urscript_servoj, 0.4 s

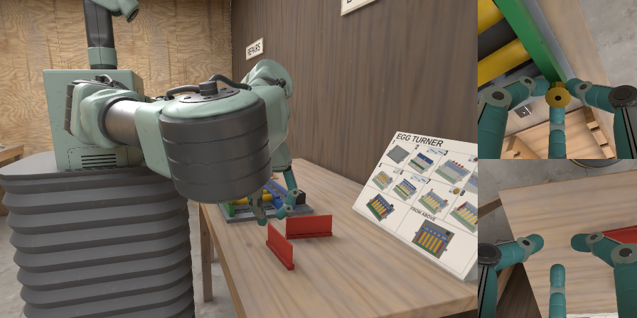R joints 79 66 -68 135 -130 126 151, 340 -298 165, 0 0 -100, 60 80 0, 34, tips 0 -25 147, 22 12 146, -22 13 146. L joints 73 80 -84 127 -130 100 -161, 340 386 69, 0 0 -100, -100 -4 0, 20, tips 0 19 145, 15 -9 146, -15 -9 146. Torso joints 408. Base. Camera 170 -808 387, 22 95 -21, 97 -23 -2
servoj([1.3761, 1.1584, -1.1914, 2.3605, -2.2639, 2.2060, 2.6340]) # right
rq_move(193) # right
set_thumb([0.000, -0.025, 0.147]) # right
set_index([0.022, 0.012, 0.146]) # right
set_middle([-0.022, 0.013, 0.146]) # right
servoj([1.2786, 1.3946, -1.4675, 2.2237, -2.2635, 1.7439, -2.8016]) # left
rq_move(218) # left
set_thumb([0.000, 0.019, 0.145]) # left
set_index([0.015, -0.009, 0.146]) # left
set_middle([-0.015, -0.009, 0.146]) # left
set_torso([0.408])
set_base([0.000, 0.000, 0.0000])

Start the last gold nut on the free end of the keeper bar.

set_index([0.021, 0.012, 0.146]) # right
set_middle([-0.021, 0.012, 0.146]) # right
servoj([1.2846, 1.3915, -1.4725, 2.2215, -2.2616, 1.7455, -2.9062]) # left
set_thumb([0.000, 0.020, 0.146]) # left
set_index([0.016, -0.010, 0.146]) # left
set_middle([-0.016, -0.010, 0.146]) # left
set_base([0.000, 0.000, -0.0004])
